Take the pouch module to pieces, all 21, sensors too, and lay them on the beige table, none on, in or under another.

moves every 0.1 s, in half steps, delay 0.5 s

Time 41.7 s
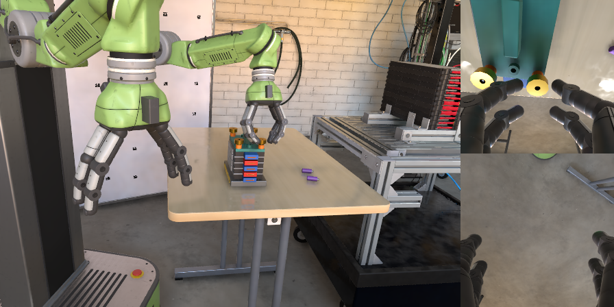C519 R472553363500600500574500567126t518426647i518574647m482574647r482426647e417507415 L528565469504596472599500513033t519524647i518475647m482476647r482524647e454512515

R497498503
Lt500496500i500503500m500503500r500497500
L499498502500498500500t500494500i500505500m500505500r500495500
Lt500494500i500505500m500505500r500495500
Lt500494500i500505500m500505500r500495500
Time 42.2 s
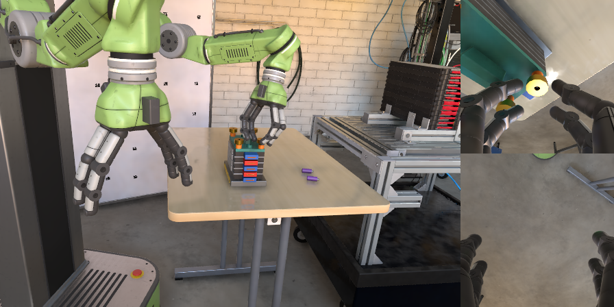C519 R472553362500600500574500567126t518426647i518574647m482574647r482426647e417507415 L525565469482596478579500438033t519524647i518475647m482476647r482524647e464507511

Lt500499499i500505500m500505500r500495500
Lt500497499i500502500m500501500r500499500
L499500502500492500500t500493497i500507497m500506497r500494497
L503500500500450500500t500488496i500513495m500511495r500489495
L507500498500404500500t500487495i500516493m500514494r500486494
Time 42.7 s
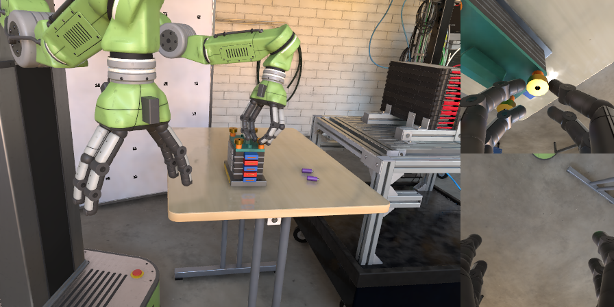C519 R472553363500600500574500567126t518426647i518574647m482574647r482426647e417507415 L525565469482596478579500439024t519519647i518479647m482479647r482520647e464507511

L510498501500380500500i500516494m500510496r500490496
L509498502500374500500m500504499r500496499
L509498505500374500500
L509498508500374500500
L508498509500374500500
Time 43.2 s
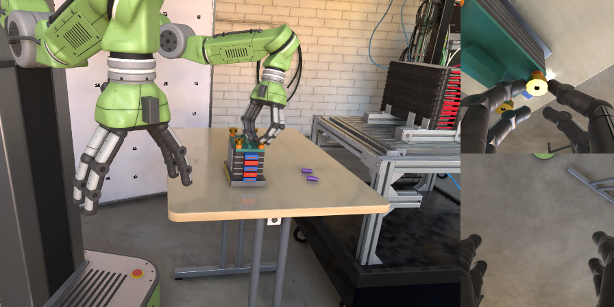C519 R472553363500600500574500567126t518426647i518574647m482574647r482426647e417507415 L525565469485596476586500450020t519517647i518481646m482487644r482513644e462508512

L507498511501372498500
L503498513501372498500
L501498514500372500500
L498498514500374500500
L494498513500374500500
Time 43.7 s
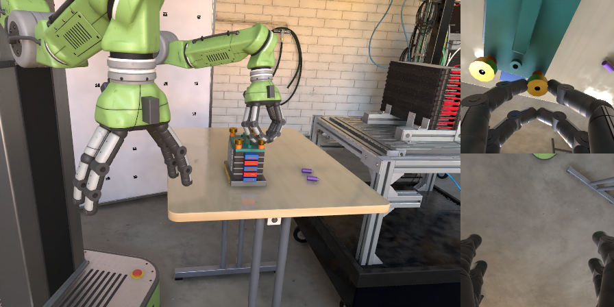C519 R472553363500600500574500567126t518426647i518574647m482574647r482426647e417507415 L529565469515596476585500553019t518517647i518482646m482493642r482507642e450513515

L493498512500374500500e535470461
L491498511502372501500e545464459
L488498508502374501500
L486498507500372500500
L486498504500372500500
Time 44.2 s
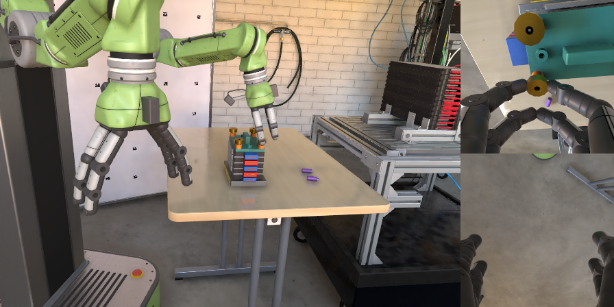C519 R472553363500600500574500567126t518426647i518574647m482574647r482426647e417507415 L531565473528596503488500599019t518517647i518482646m482493642r482506642e447511511

L486498501500372500500
L486496498500372500500e557450485
L487496497500372500500e547472497
L490498494500374500500
L491498492498374499500
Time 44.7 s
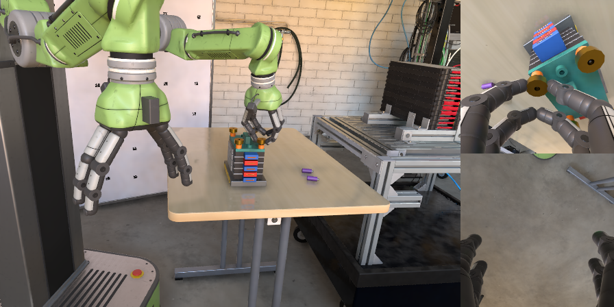C519 R472553363500600500574500568126t518426647i518574647m482574647r482426647e417507415 L528565476509596527406500533019t518517647i518482646m482493642r482506642e458501502

L492496491498374499500
L495496491497380500500
L498498493499422502500
L498498499500468500500
hold
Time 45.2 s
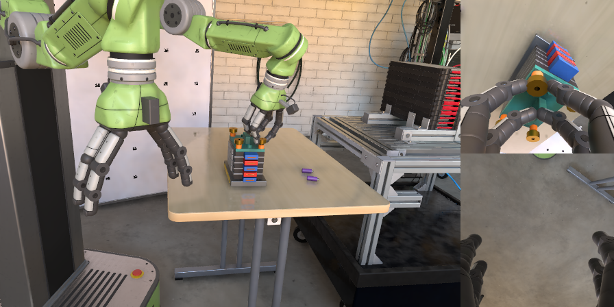C519 R472553362500600500574500567126t518426647i518574647m482574647r482426647e417508415 L524565475480596521429501429019t518517647i518482646m482493642r482506642e471490499

hold
hold
hold
hold
L499496504
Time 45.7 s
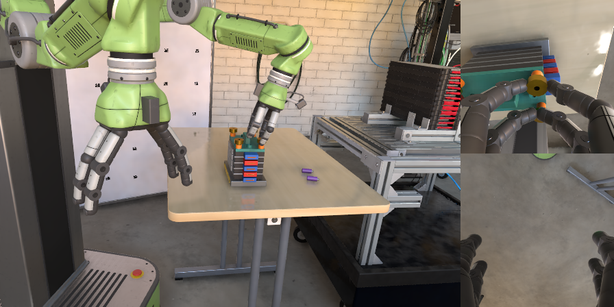C519 R472553363500600500574500567126t518426647i518574647m482574647r482426647e417507415 L523564472471596500501500400019t518517647i518482646m482493642r482506642e473484503

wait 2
Lt500491497i499511496e502506501
Lt500497499i500504499m500501500r500499500
Re501500498 Lt500501500i500499500m500499500r500501500e500514500
L500496503500508500500t500501500
L499498507500550500500t500501500i500498500m500498500r500502500
L501498511498596499500t500502499i500497500m500497500r500503500
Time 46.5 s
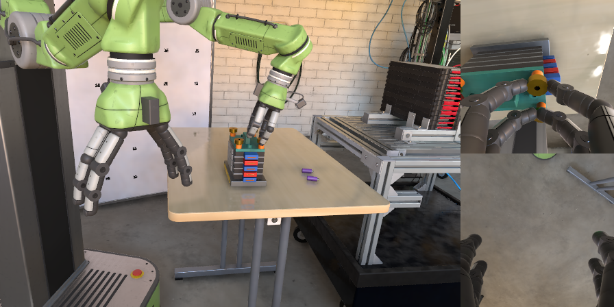C519 R472553362500600500574500567126t518426647i518574647m482574647r482426647e417507415 L523564472471596500500500400019t518517647i518482646m482493642r482507642e473484504

L503500513500620500500t500505499i500494500m500491501r500509501
L504500511500626500500t500506499m500488502r500512502
L505500509500626500500t500504500i500498500m500488503r500512503
L508500509500626500500t500501500r500509503
L509500508500626500500t500499500m500495502
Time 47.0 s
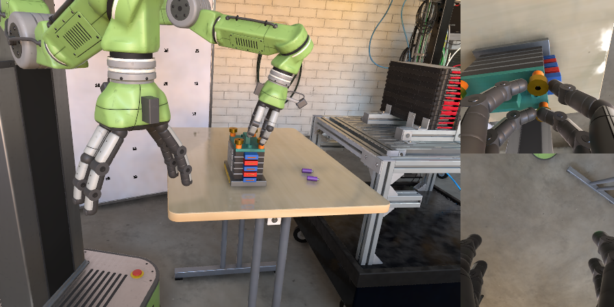C519 R472553363500600500574500567126t518426647i518574647m482574647r482426647e417507415 L524564473471596504487500401023t518520647i518481646m482492643r482508643e473486503

L510498503500626500500m500497501r500503501
L510498501500626500500
L511500496498626499500i500499500
L509502495498628499500r500501500
L508500494501628498500
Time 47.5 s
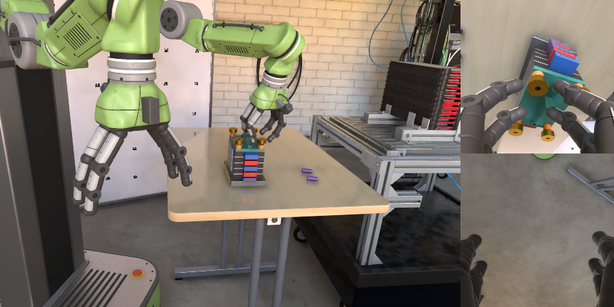C519 R472553362500600500574500567126t518426647i518574647m482574647r482426647e417507415 L526564476490596527406500466034t518526646i518476646m482479645r482521646e466495499

L504500493501626498500
L501498490500626500500
L499498489500628500500
L497498487500628500500
L495500491498628499500
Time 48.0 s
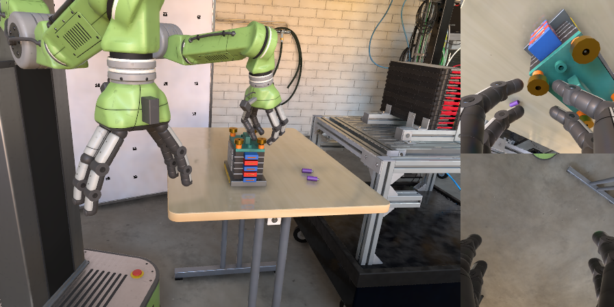C519 R472553363500600500574500567126t518426647i518574647m482574647r482426647e417507415 L530564475520596520428500570033t518525646i518476646m482476646r482524646e453509505

L491500492498628499500
L490498494500626500500
L488498495500626500500
L487498497500626500500
L486498501498626499500
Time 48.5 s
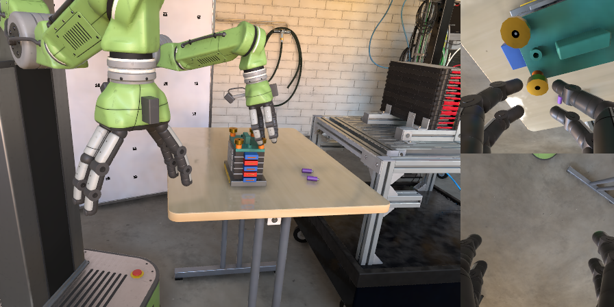C519 R472553363500600500574500567126t518426647i518574647m482574647r482426647e417508415 L531564471527596491531500595034t518525646i518475646m482476646r482525646e447516513

L486498504500628500500
L486500507500618500500
L492496504500576500500
L495498503500532500500
L497498503500506500500
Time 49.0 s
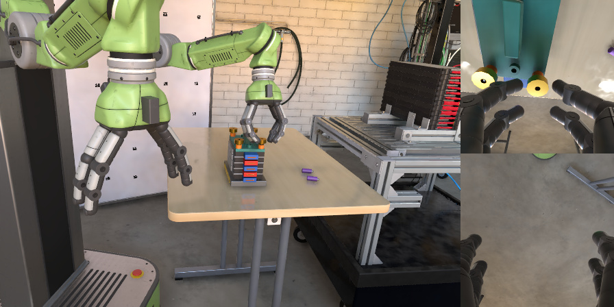C519 R472553363500600500574500567126t518426647i518574647m482574647r482426647e417508415 L528564469504596472599500513034t518525646i518475646m482476646r482525646e454514515

hold
L499498502t500498500i500502500m500502500r500497500
Lt500492500i500508500m500504500r500495500
L499498502500498500500t500491500i500510500m500504500
Lt500496500i500505500m500504500r500495500
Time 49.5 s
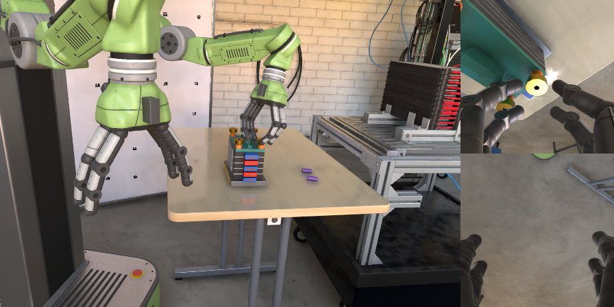C519 R472553363500600500574500567126t518426647i518574647m482574647r482426647e417508415 L525564469483596478579500438034t518525646i518475646m482476646r482525646e464509511

Lt500501500i500499500m500504500r500495500
Li500500499m500504500r500495500
L499500502500492500500t500499499i500502499m500502500r500499500
L503500500500450500500t500494498i500508498m500505498r500495498
L507500498500406500500t500490497i500514496m500510496r500490496
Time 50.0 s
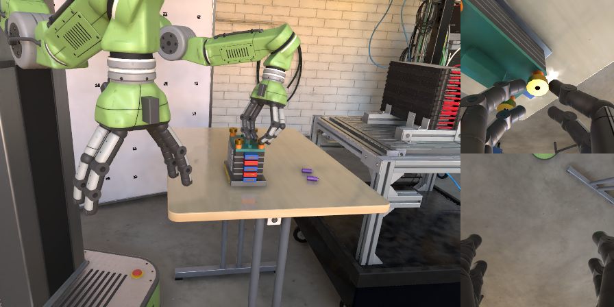C519 R472553363500600500574500567126t518426647i518574647m482574647r482426647e417508415 L525564470482596478579500439023t518519647i518480647m482479646r482521646e464509511

L510498498500380500500t500488496i500518494m500513495r500486494
L511498499498374499500r500490496
L512498502498374499500i500517494
L510498503500374500500
L510498506500374500500
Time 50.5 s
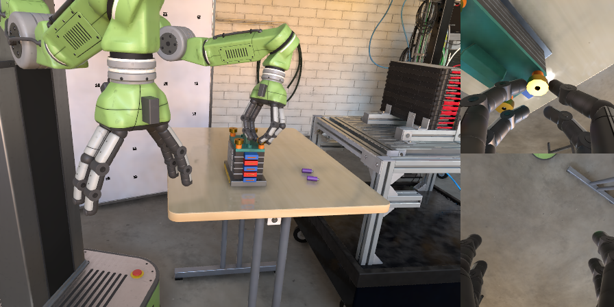C519 R472553363500600500574500567126t518426647i518574647m482574647r482426647e417508415 L525564469485596476587500450023t518519646i518481646m482483646r482516646e462510512

L509498511500374500500
L505498512500374500500
L504498514501374498500
L501498514501372498500
L498498514500372500500e524476465
